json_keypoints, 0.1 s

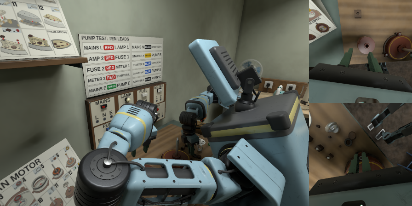R 355 -77 79, -13 -11 -99, -87 49 6, 10. L 422 252 220, 25 -7 -97, -26 -97 0, 45. Base. Camera -31 664 651, 63 -70 -33, -74 -67 1
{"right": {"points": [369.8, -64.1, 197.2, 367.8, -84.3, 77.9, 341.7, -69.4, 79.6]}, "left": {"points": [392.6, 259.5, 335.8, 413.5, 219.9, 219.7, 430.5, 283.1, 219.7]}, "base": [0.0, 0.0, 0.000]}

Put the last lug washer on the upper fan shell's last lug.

{"right": {"points": [371.2, -64.2, 192.2, 364.8, -81.9, 73.2, 347.5, -72.0, 74.4]}, "left": {"points": [392.6, 259.5, 335.6, 413.5, 219.9, 219.5, 430.5, 283.1, 219.5]}}
